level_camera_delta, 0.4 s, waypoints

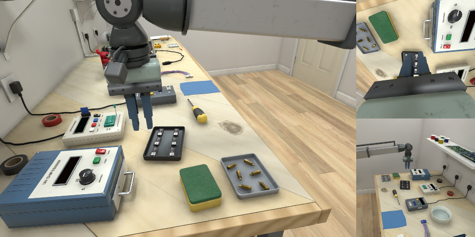R -88 217 385, 0 100 1, -99 0 -12, 16. Camera 365, -3 49 87, 100 7 0

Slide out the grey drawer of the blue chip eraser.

R464530456500510501500
